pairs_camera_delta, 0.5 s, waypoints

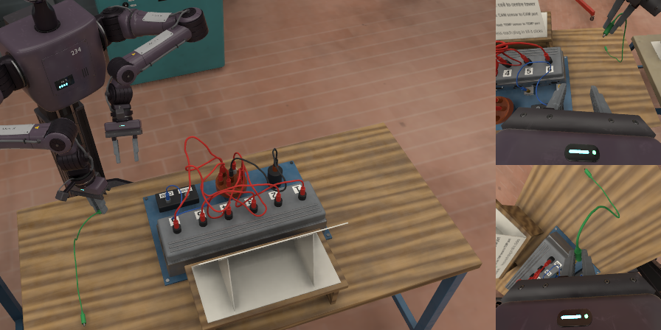R -437 130 1591, 18 72 67, -91 -13 39, 12. L -386 -21 1716, 10 99 11, -99 10 -7, 46. Base. Camera 1590, 1 -65 -76

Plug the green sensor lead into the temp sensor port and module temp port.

R: position x=+0 y=-97 z=-50 rotation rx=-12.2 ry=-22.5 rz=-13.0 grip=-12 | L: position x=-43 y=+97 z=+83 rotation rx=-2.2 ry=+0.7 rz=+1.8 | base forward=+0 left=+0 turn_left=+0.0
